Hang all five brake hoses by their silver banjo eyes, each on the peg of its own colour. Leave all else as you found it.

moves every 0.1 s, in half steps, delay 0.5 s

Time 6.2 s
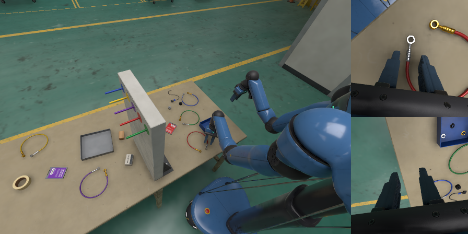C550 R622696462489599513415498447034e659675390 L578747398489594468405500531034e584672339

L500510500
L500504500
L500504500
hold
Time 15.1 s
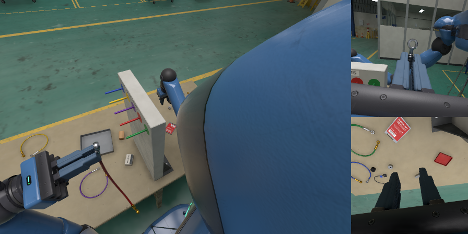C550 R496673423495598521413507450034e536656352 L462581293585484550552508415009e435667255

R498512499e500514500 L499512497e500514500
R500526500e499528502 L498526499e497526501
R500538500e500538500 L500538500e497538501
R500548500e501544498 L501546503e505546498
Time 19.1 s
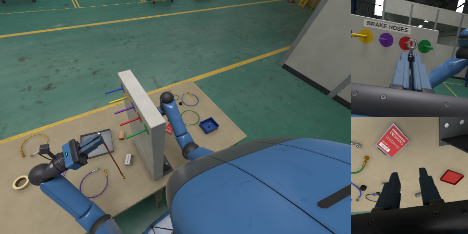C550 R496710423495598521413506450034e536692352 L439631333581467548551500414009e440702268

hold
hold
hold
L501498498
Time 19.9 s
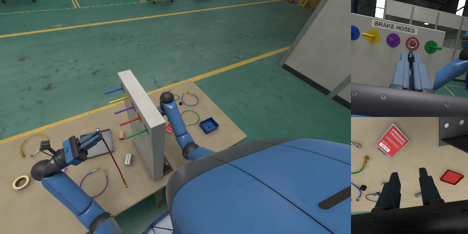C550 R496710423495598521413506450034e536692352 L437632335581466548551500414009e439702269

L515498501
L531498503
L545498506
L552496510
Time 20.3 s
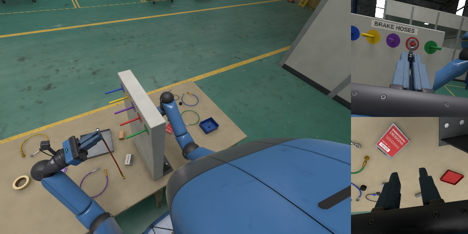C550 R496710423495598521413506450034e536692352 L437632335581466548551500414009e439702269

L545498512
L534500512499500502500
L520500509
L511500506
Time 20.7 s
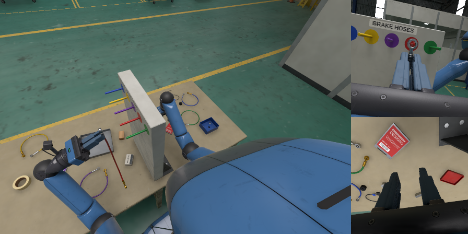C550 R496710423495598521413507450034e536692352 L442631336581466548551500414009e443703269

L506498502
hold
hold
L500500500
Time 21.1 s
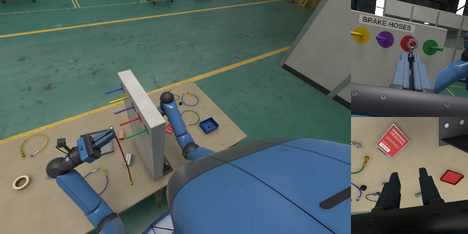C550 R496710423495598521413506450034e536692352 L451631339581466548551500414009e446705270

hold
hold
L506500502501500498500
L512500507
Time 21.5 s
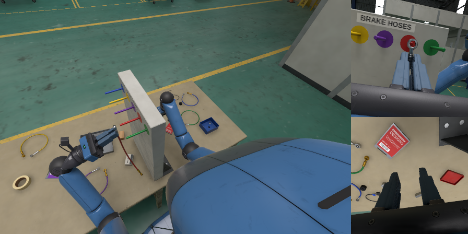C550 R496710423495598521413506450034e536692352 L452631339581467548551500414009e446705270

L517498511
L517498511
L517500511
L519500511
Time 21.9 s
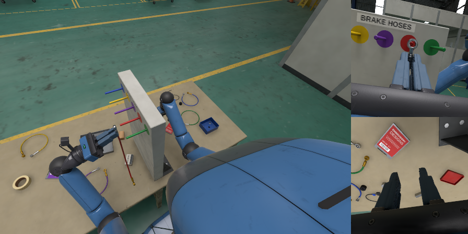C550 R496710423495598521413506450034e536692352 L452631339581466548551500414009e447705270

L527498514
L535498519
L540500523
L539500521
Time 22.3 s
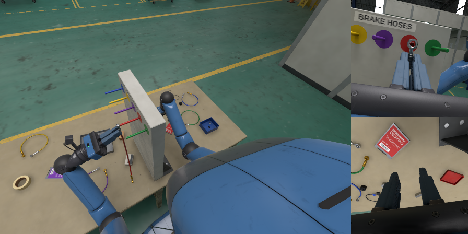C550 R496710423495598521413506450034e536692352 L455631342581466548551500414009e449705271

L529500515
L517498511
hold
L502500501
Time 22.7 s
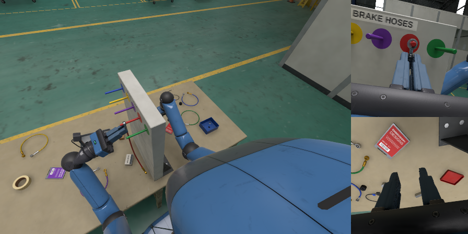C550 R496710423495598521413507450034e536692352 L462631346581466548551500414009e452706273

hold
hold
hold
L501498498500500500517
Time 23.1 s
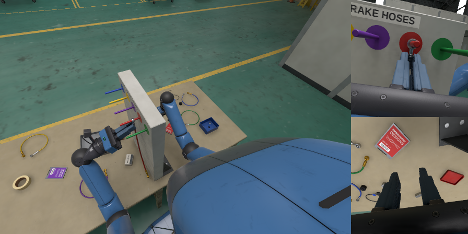C550 R496710423495598521413506450034e536692352 L467631349581466548551500414009e454706274

hold
hold
L500500500
hold
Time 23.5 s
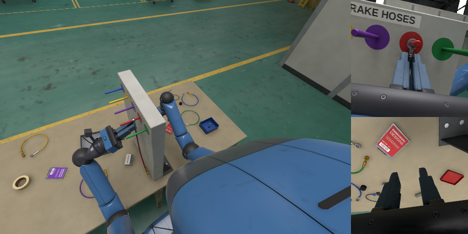C550 R496710423495598521413506450034e536692352 L467631349581466548551500414009e454706274

hold
hold
hold
hold
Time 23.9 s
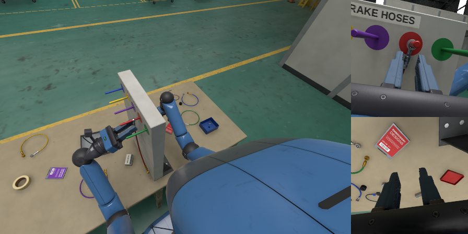C550 R496710423495598521413506450034e536692352 L467631349581466548551500414026e454706274

hold
hold
hold
hold
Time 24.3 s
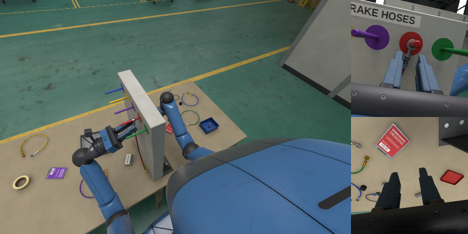C550 R496710423495598521413506450034e536692352 L467631349581466548551500414026e454706274

hold
hold
hold
hold
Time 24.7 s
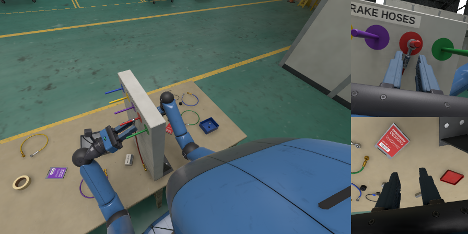C550 R496710423495598521413506450034e536692352 L467631349581466548551500414026e454706274

hold
hold
hold
hold
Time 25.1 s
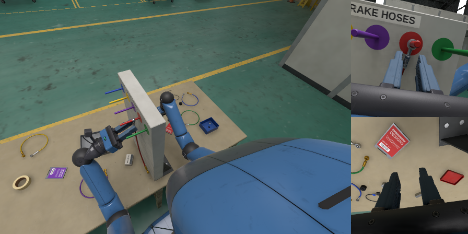C550 R496710423495598521413506450034e536692352 L467631349581466548551500414026e454706274

hold
hold
hold
hold
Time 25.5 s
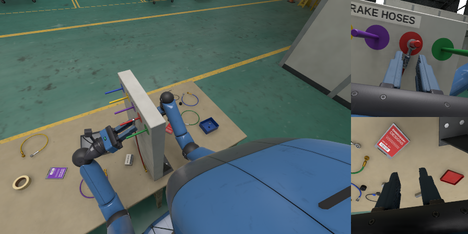C550 R496710423495598521413506450034e536692352 L467631349581466548551500414026e454706274

hold
hold
R513504494508502503500 L486500491
R526510486514502507500 L470500483
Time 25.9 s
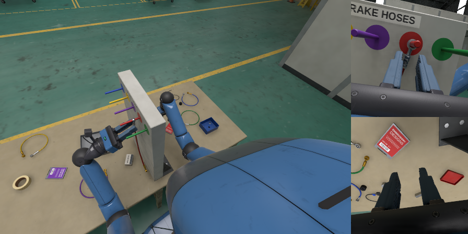C550 R496710423495598521413506450034e536692352 L467631349581466548551500414026e454706274

R540518478520504509500 L457498471
R553520472526506512500 L446502467499498502500
R564524464532506516500 L443532481494496511500
R571524458536506518500 L444564501487494519508
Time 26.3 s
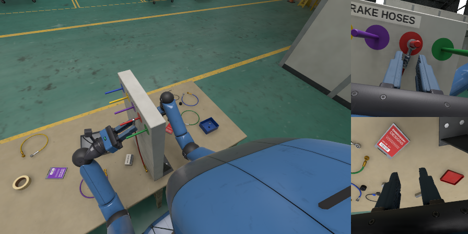C550 R497710423495597522413507451034e537694351 L467631349581466548551500414026e454706273

R568518459532506516500 L447592517481492527500
R558514464527506512500 L448608526479488533500
R544510473522504510500 L447614529476488536500
R533508480516504508500 L445616529474488537500
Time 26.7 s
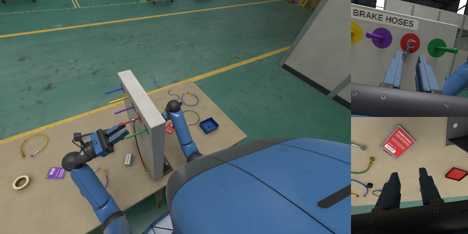C550 R507714418488591539411507455034e549708335 L456633343581468549552500415026e449705271

R522506487509502503500 L444618526474490537500
R512502491506502502500 L445618522473490539500
R505500498 L444618520472492541500
L441616515472492541500
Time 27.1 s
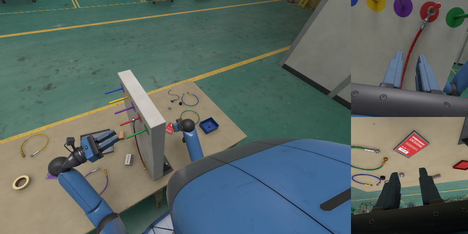C550 R521718409480578560408507460034e562717313 L444654347581492558558500419026e445704269

L439616510470494542500
L437616504468496541500
L435610497467496543500
L433606490464498544500
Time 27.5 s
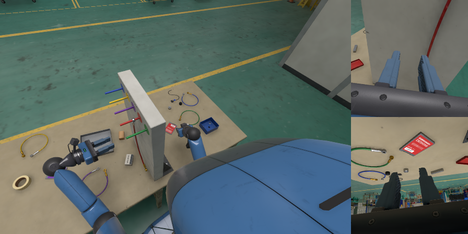C550 R525718407479573565408507463034e566718307 L432680352574527562564502423034e442702271

L433602484463500544500
L435594480463500542500
L441582476467502539500
L445568476468502535500
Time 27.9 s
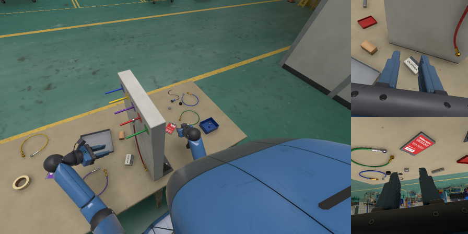C550 R525718407479573565407507463034e565718307 L418706354558561554566504425034e440700274

R501500498 L453554476472502530500
L461544479476502525500
L470532483482502519500
L479522488488502515500
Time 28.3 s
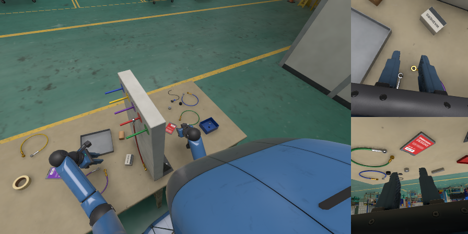C550 R525718407479573565407507463034e565718307 L403728350535588533564503423034e439697278

L486514493492500510500
L493508495495500507500
hold
hold
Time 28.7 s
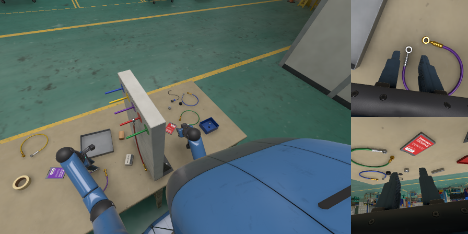C550 R525719407479573565407507463034e566718307 L394740345516598513562500421034e439695281

L500500500
hold
hold
hold
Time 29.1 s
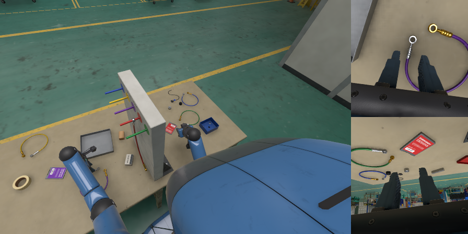C550 R525719407479573565407507463034e566718307 L391743343510599508561500421034e440696281

L502510501497502501500
L502524501497506501500
L502532501499508502500
L502536501499506502500
L502534501
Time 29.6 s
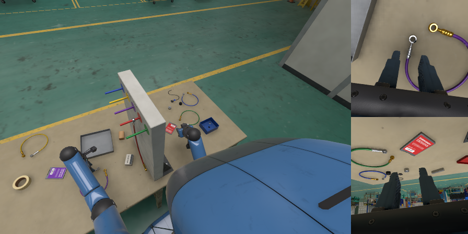C550 R525719407479573565407507463034e566718307 L391743343510599508561500421034e440696281

L500524500
L500514500
L500508500
hold
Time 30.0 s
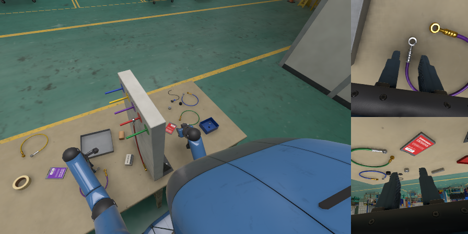C550 R525719407479573565407507463034e566718307 L391750343509599506558500418034e440696281

hold
L500500500500502500466
hold
hold
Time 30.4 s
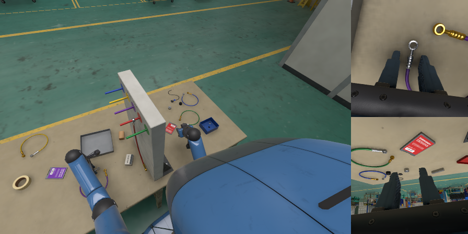C550 R525719407479573565407507463034e566718307 L391754344509599506557500418034e440696281

hold
hold
hold
hold
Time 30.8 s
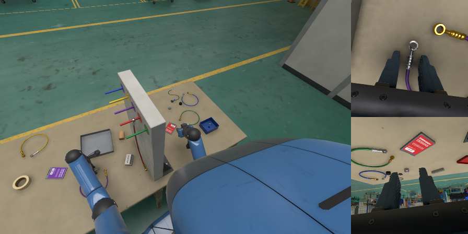C550 R525718407479573565407507463034e566718307 L391754343509599506557500418033e440696281

hold
R504502508497506503500 L501484498
R510506514491516507500 L502466501
R516510521483526511500 L504446508507498494500
R519514528479532516500 L507430515515496488500
R523516536476540519500 L509412522522494480500
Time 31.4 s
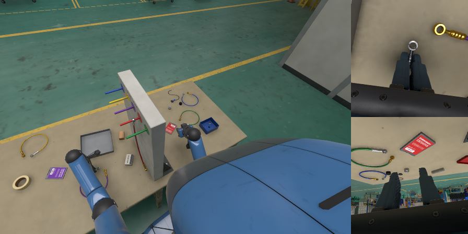C550 R525719407479573565407507463034e566718307 L391754344509599506557500418009e440696281

R526520539471548521500 L511398528529492474500
R527520542468554524500 L510384529534492470500
R531520543465558526500 L511374528538492465500
R531520543465558526500 L514368526539494463500
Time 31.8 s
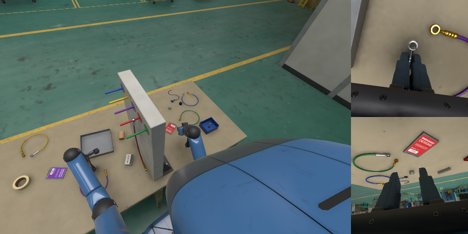C550 R527720411483577561403497476034e563717313 L392745345512599510558501418009e439696281

R529518543465558526500 L516366521539496463500
R527516542465560526500 L520366516537498463500
R527514542465560526500 L526366512535500462500
R528514540463558525500 L534366506532504460500
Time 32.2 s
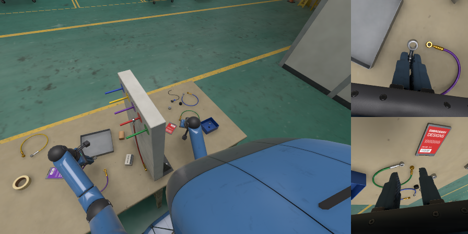C550 R533725420489588547404479517035e560713328 L394721351529590533563508423009e433692280

R527512538465558526500 L542368501530506460500
R524510534468556524500 L554372498527508461500
R521506531471550521500 L565378496527512461500
R516504525474542518500 L579386495525516462500
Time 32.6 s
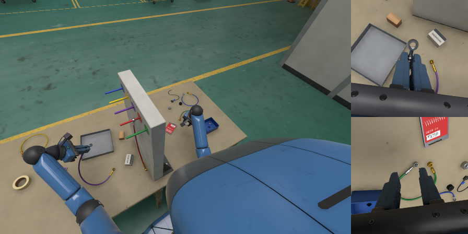C550 R539729429488596527427473563035e561705344 L398692355549567556568511427009e426688278

R513504522479536516500 L586396493520518463500
R511502517485528512500 L588410494517516466500
R509500512488520509500 L585424495514516469500
R505500508493512506500 L576438496512514474500
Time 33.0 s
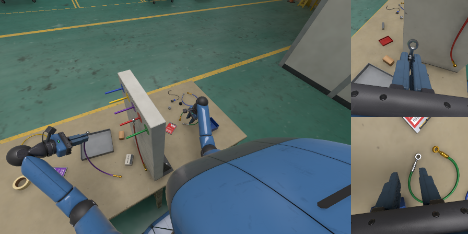C550 R545732438477597508466485593034e565696358 L409664355567537565567508426009e424686278

R503500503497508503500 L565452498510510478500
L551464500508508484500
L537472499507506488500
R500500500 L524482498503504491500
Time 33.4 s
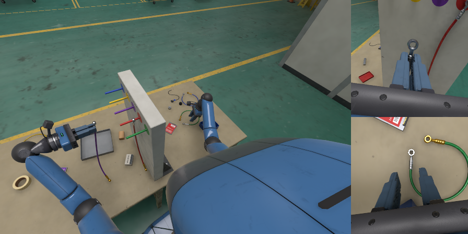C550 R547733442468595500492497600034e568690364 L427643354580509559559503419009e429688280

L513490499502502494500
L506494500
hold
hold
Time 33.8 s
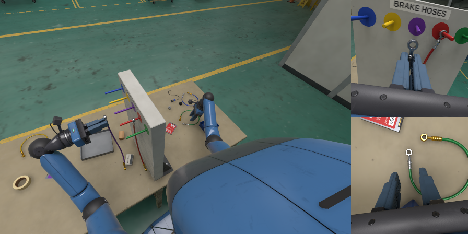C550 R548733443466594499497500600034e569690364 L441633353585494553553501415009e434691282

hold
hold
hold
L508498503
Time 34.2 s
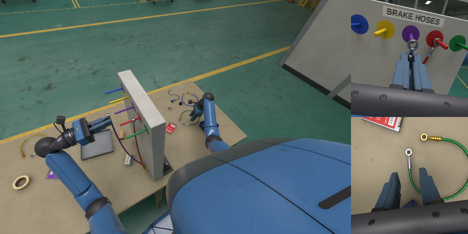C550 R548733443466594499497500600034e569690364 L443631353585490551552500414009e435692282

L512498507
L518500509
L520500509
L519498511
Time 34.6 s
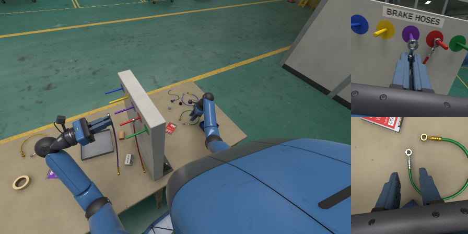C550 R548733443466594499497500600034e569690364 L443631353585490551552500414009e435692282

L519498511
L527500514
L535500519
L540500523
